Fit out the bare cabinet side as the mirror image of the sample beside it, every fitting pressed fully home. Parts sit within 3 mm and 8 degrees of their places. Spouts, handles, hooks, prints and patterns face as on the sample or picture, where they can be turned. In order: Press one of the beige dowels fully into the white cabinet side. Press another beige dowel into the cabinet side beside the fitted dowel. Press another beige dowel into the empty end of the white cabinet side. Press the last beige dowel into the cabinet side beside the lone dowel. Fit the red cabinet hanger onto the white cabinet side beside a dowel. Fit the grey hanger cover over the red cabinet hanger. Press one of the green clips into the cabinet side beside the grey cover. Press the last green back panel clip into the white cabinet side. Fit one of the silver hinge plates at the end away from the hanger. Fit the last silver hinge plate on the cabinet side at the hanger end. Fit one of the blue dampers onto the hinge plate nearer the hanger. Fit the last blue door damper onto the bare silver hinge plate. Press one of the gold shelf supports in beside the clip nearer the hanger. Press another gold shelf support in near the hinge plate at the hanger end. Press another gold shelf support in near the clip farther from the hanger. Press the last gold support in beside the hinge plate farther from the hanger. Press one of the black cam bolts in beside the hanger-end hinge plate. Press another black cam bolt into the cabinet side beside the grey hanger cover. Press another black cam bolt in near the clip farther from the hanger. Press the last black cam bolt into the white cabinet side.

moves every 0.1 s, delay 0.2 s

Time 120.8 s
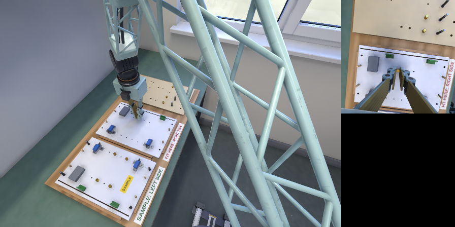C551 R456674385500600500593500462010e491493326

R500511500
R500510499
R500510499
R500507499
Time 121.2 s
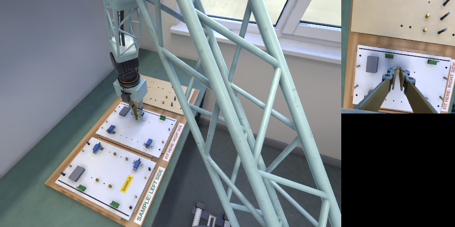C551 R456675386500600500593500462010e490494327

R500504500
R500502500
R500500500
R500499499
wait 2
R500500500500500500500
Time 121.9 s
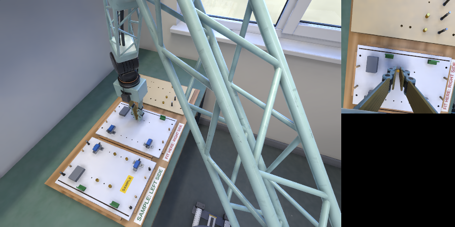C551 R456675385500600500593500462010e490494327

hold
hold
hold
R500500500500500500516
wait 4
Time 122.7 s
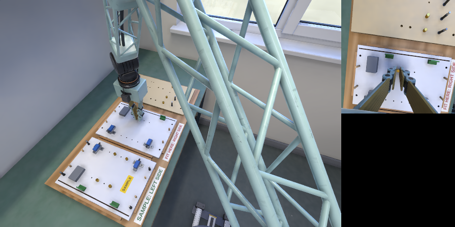C551 R456675385500600500593500462015e490494327

hold
R500497500
R501490500
R505483505
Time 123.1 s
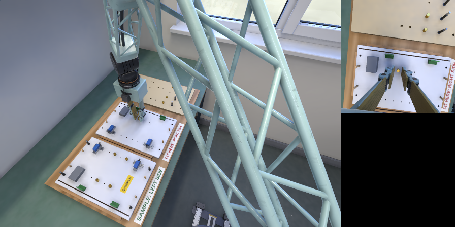C551 R456675385500600500593500462026e490493326

R513480518
R521482531
R527488539
R530495542
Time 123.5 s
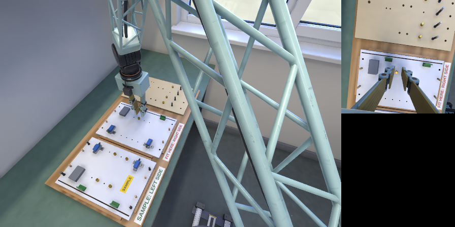C551 R461667393500600501593500462026e496490327

R531499543
R531500542
R531501543
R531501543
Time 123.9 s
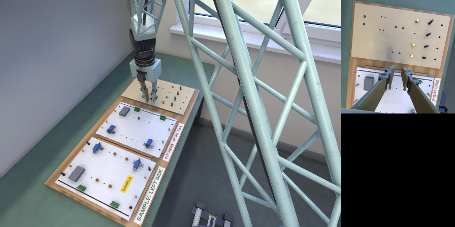C551 R475665411499600499593500462026e506495336

R531501543
R531501543
R531502543
R530503542
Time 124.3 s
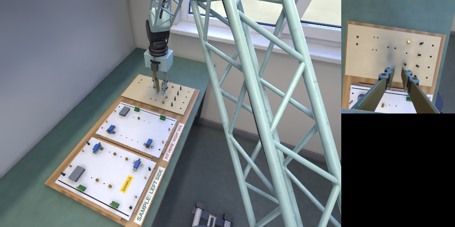C551 R488665430499600499593500462026e515503346

R528506539
R523509532
R516512522
R509512513
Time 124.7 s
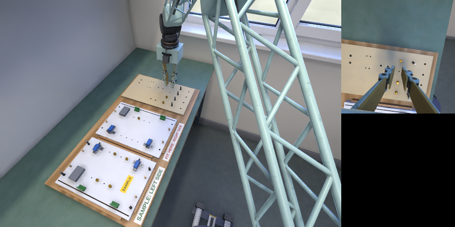C551 R500667447499600498593500462026e522513355

R503509505
R500504501
hold
hold
